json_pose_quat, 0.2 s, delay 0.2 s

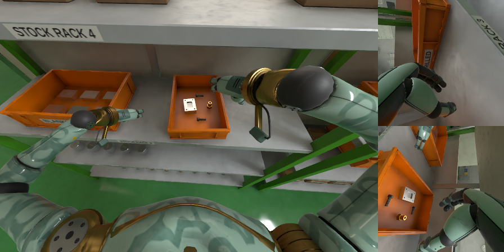R 412 -86 625, 57 -23 -79, 50 86 11, 70, tips 12 -2 105, 18 81 105, 3 81 105. L 455 267 447, 57 27 -78, -43 90 0, 32, tips 13 -17 104, 18 -61 105, 3 -61 105. Camera 128 6 871, 57 4 -82, 6 -100 0
{"right": {"position": [0.412, -0.086, 0.625], "rotation": [0.323, 0.261, 0.909, -0.033], "gripper": 0.070, "thumb": [0.012, -0.002, 0.105], "index": [0.018, 0.081, 0.105], "middle": [0.003, 0.081, 0.105]}, "left": {"position": [0.455, 0.267, 0.447], "rotation": [0.326, -0.210, 0.919, 0.074], "gripper": 0.032, "thumb": [0.013, -0.017, 0.104], "index": [0.018, -0.061, 0.105], "middle": [0.003, -0.061, 0.105]}}

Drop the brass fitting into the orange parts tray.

{"done": true}
